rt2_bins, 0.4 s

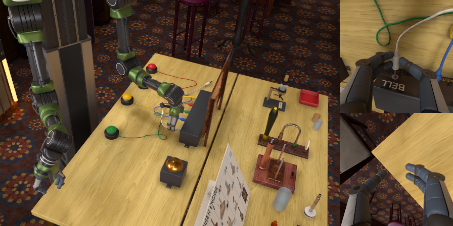R 502 -399 122, 0 0 -100, 0 100 0, 40, tips 0 -29 145, 12 28 147, -12 28 147. L 455 282 47, 11 -18 -98, -48 85 -21, 9, tips 0 13 143, 12 -14 145, -12 -13 145. Base. Camera 1408 -619 1277, -56 51 -65, 63 77 7

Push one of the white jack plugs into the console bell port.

0 128 128 128 128 128 128 174 128 128 128 128 128 128 128 128 128 144 137 129 128 128 128 255 128 128 128 128 128 128 128 128 128 128 128 128
